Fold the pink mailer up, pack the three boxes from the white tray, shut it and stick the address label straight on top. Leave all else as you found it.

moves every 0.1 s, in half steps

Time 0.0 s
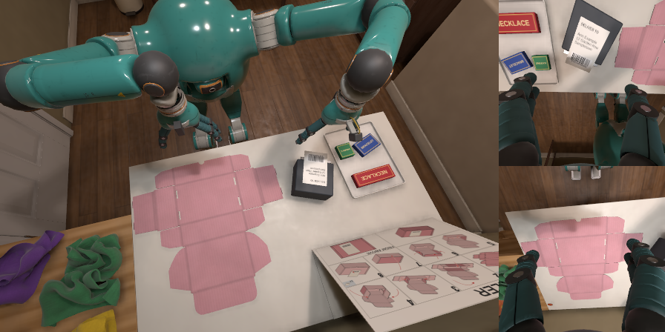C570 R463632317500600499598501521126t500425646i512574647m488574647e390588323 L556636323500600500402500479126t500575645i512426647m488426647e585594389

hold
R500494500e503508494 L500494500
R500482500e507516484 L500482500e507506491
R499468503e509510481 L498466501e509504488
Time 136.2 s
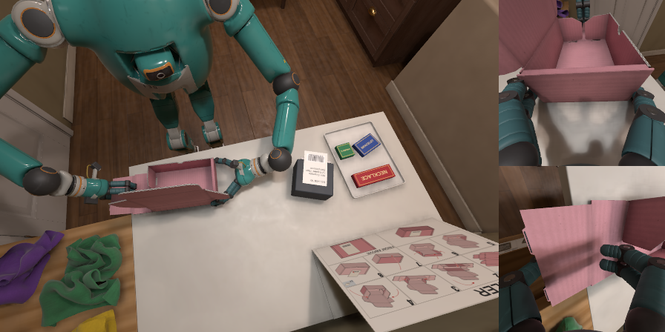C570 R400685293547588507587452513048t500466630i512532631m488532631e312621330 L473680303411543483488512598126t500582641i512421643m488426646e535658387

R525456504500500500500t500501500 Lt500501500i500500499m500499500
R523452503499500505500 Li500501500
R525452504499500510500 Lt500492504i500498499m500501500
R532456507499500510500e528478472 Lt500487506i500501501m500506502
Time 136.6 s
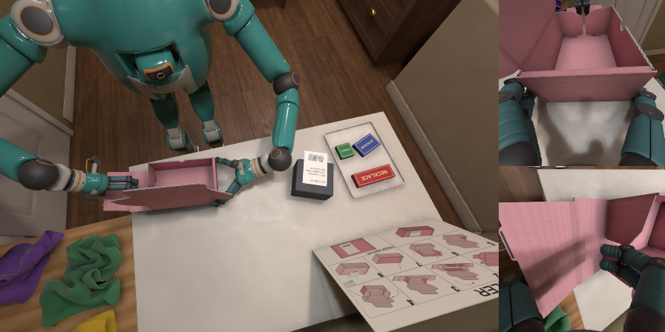C570 R406675293544589506588455513049t500466630i512532631m488532631e315618327 L474680303411543483488513598126t500583641i512418641m488424646e535658387

R539460507499500510500 Lt500481508i500509504m500512504
R546462508498500508500t500503499 Lt500475509i500519507m500520506
R552466509500500507500 Lt500466509i500526508m500529507
R559472509501500509500t500503499 Li500525508m500530507
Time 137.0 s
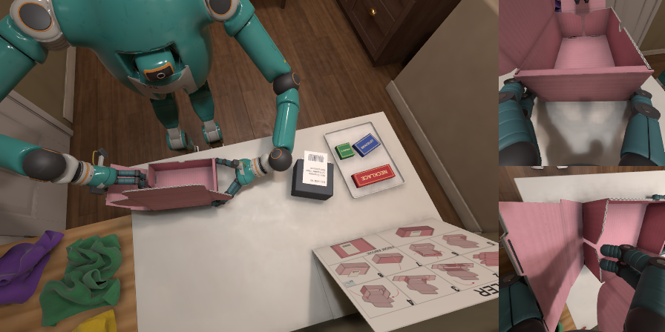C570 R415667295538592505591461514049t500466630i512532631m488532631e323615320 L474680303411543484488513598126t500579643i512420642m488424645e535658387

R566478510498500513500 Lm500530507
R567488512498500513500 Lt500466508m500531507
R566496510498500513500 Lt500467508m500530507
R556504509500500512500t500502500 Lt500470508i500521507m500528507
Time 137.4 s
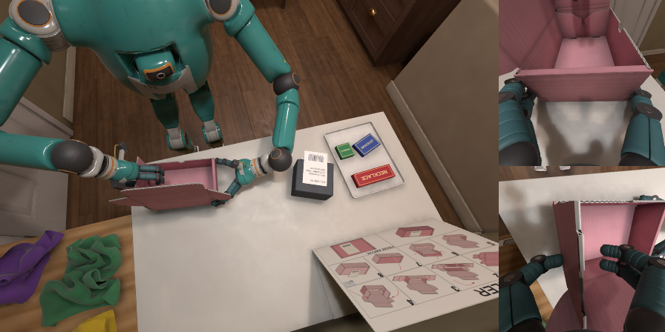C570 R429664297529596504595471514049t500466629i512532631m488532631e339614312 L474680303411543484488513598126t500579643i512421642m488425645e535658387

R543506507499500505500 Lt500473508i500519507m500525507
R527500507 Lt500461509i500527509m500535508
R505486504500498493500t500512499 Lt500459509i500529509m500537508
R481470499503498485500t500515498 Lt500458508i500530508m500537507
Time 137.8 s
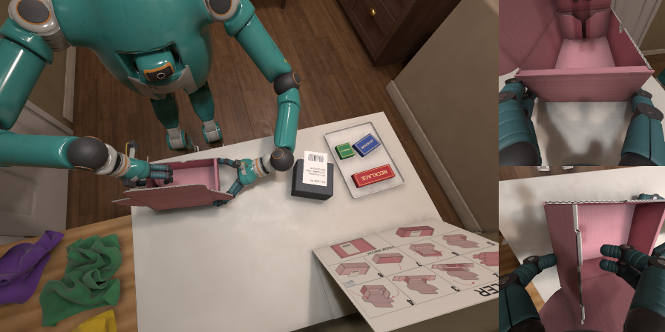C570 R433663298526596504595474514056t500459631i512532631m488532631e344614310 L475680303411543484488512599126t500579643i512422643m488425646e535658387

R455458494505498476500t500515498 Lt500458509m500537507
R431456489506500471500t500512499e395486543
R412464484506500466500t500507499e379486562 Lt500462509i500526508m500533507
R402476483504500463500t500503500 Lt500470508i500520507m500527506
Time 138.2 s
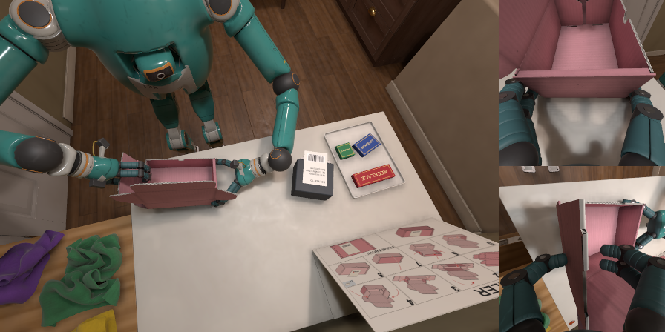C570 R420654296545589507588454513041t500473630i512532631m488532631e324611319 L473680303411542483487513598126t500579643i512422643m488426646e535659387

R400492484506500462500t500499500 Lt500477507i500515506m500521506
R406508486506500462500t500494500 Lt500481506i500513505m500518505
R414522483506500462500t500493500 Lt500469509i500523508m500530507
R425538486505500465500 Lt500461509i500530508m500537507
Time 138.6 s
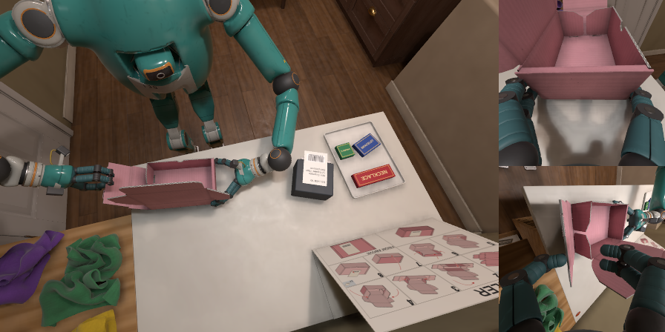C570 R400655293569572510571431511045t500469630i512532631m488532631e304612337 L473680303411543483488513598126t500579643i512422643m488425646e535658387

R440556489504500467500 Lt500460509i500530508m500538507
R458566492504500472500e486550531
R478572494505500476500e499556519 Lt500462508i500527507m500535506
R492560498503500485500 Lt500467509i500523507m500532507
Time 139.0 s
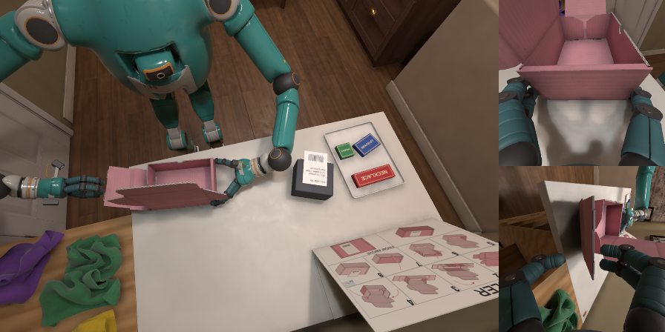C570 R390668291583555512554416508048t500467630i512532631m488532631e300622345 L473680303411543483488513598126t500579643i512423643m488426646e535658387

R498538501500500493500 Lt500472508i500519506m500526506
R501518502500500496500 Lt500476508i500516506m500523506
Lt500479507i500514505m500520506
R500502500 Lt500476508i500517506m500525506
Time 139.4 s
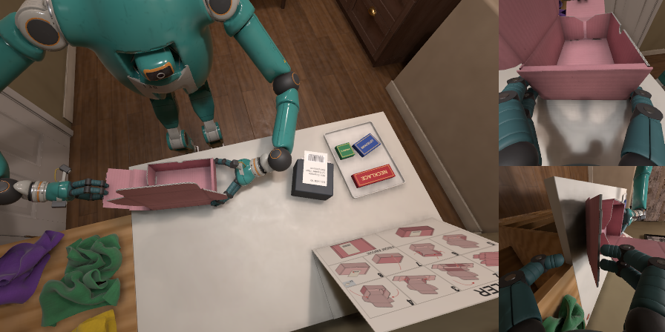C570 R390673291585551512550414507048t500467630i512532631m488532631e301627346 L473680303411543483488513598126t500580643i512422643m488426646e535658387

L500500500t500462509i500528508m500536507
Lt500460509i500529508m500538507
R496500500 Lt500458509i500531508m500539507
R488500500 Lt500461509i500528508m500537507
R479506500500502500500 Lt500465509i500525507m500534507
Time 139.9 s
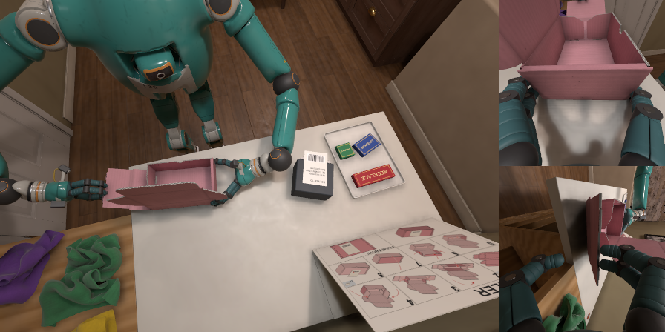C570 R389673291585551512550414508048t500467630i512532631m488532631e300627346 L473680303411543483488513598126t500580643i512423644m488427647e535658387

R473516502500504500500 Lt500469508i500521506m500529506
R481524504 Lt500461509i500528507m500537506
R501528506500502500500 Lt500459509i500530507m500539506
R526520508
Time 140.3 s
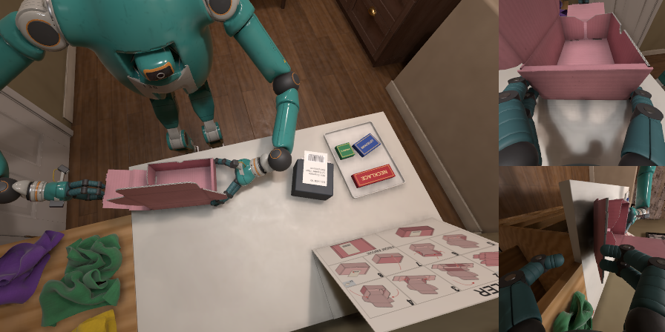C570 R386678292586551510550414506047t500467630i512531630m488531630e299629348 L474680303411543483488513598126t500580643i512423644m488427647e535658387

R547508512 Lt500465509i500524507m500533507
R564494514501500497500i500502502e513506483 Lt500470509i500519506m500528506
R568480513502498496500i500503502m500503502 Lt500474508i500516505m500525506
R563470509501498495500m500503502 Lt500477508i500514505m500523506
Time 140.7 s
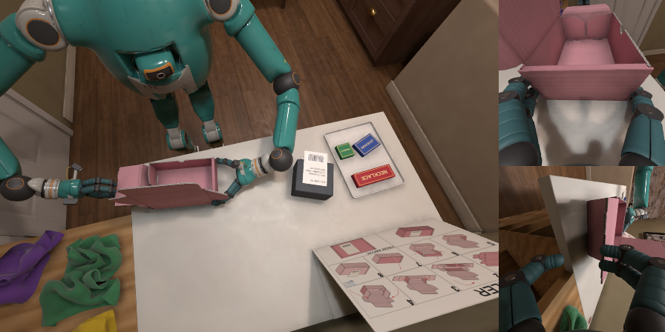C570 R396676294587549511548413506047t500467630i512531630m488531630e302630346 L474680303411543484488512599126t500581642i512423644m488427647e535658387

R562468510500500493500 Lt500479508i500513505m500522506
R562470510501500490500i500501501m500502502 Lt500480508i500512505m500521506
R570474512501498490500 Lt500475508i500515505m500524506
R576484515501498495500i500504504m500505504e528512472 Lt500454510i500525507m500530506
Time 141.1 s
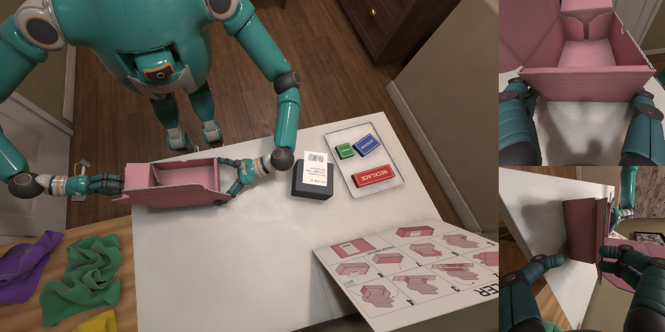C570 R407668295590542510541409505045t500467630i512530627m488529627e305633343 L476680303412544483487512598126t500582642i512423644m488427647e536658387

R582496517502498503500i500505505m500506505e532502463 Lt500451510i500528507m500533506
R578512519500498516500i500504506m500505506e534488452 Lt500452509m500534506
R561508508497500527500i500499502m500501503 Lt500453509
R530498503495500531500i500497499m500500502
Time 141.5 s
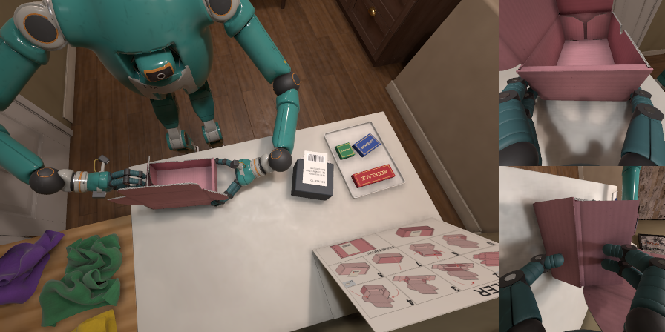C570 R422668297587549511549413506051t500467630i512535632m488534632e311630334 L474680303411543484488512599126t500579643i512422643m488426646e535658387

R514500504496500528500m500500501
R505504501499500522500m500499500
R503504501500500512500
R500502500499500505500
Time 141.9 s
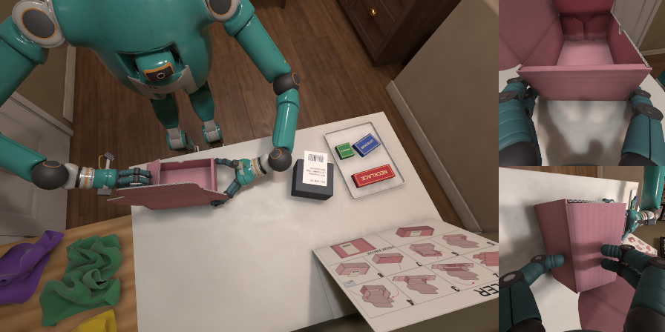C570 R424669298578562509561421507049t500467630i512532631m488534633e314624329 L474680303411543484488512599126t500579643i512422643m488426646e535658386

Rm500498499
hold
Rm500498499 Lt500454508i500530508m500536507
Rm500498499
